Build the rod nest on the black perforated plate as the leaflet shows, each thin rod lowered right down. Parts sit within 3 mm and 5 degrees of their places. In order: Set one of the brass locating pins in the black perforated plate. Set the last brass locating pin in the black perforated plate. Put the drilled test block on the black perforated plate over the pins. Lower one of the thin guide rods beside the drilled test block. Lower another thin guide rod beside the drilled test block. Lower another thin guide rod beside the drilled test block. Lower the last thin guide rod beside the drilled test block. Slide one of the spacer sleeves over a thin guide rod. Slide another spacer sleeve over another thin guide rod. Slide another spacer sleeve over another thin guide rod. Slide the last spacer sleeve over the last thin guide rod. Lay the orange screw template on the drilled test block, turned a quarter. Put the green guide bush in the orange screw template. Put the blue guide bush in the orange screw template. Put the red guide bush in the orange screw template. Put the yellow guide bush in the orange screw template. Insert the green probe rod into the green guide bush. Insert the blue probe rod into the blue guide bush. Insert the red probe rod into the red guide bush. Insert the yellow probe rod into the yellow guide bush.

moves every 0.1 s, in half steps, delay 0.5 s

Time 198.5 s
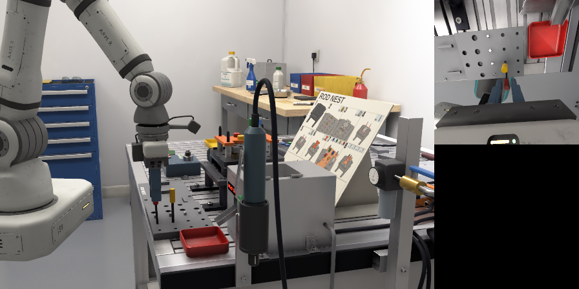C512 R464577481501600500524500403019e404451500

R500496500
R498472500
R501446504
R512424518
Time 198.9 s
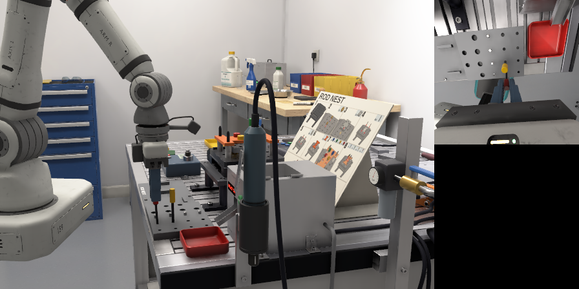C512 R464577481501600500524500403011e404451500

R527416535
R538422551500500502500
R545430561500500502500
R550436566500500502500
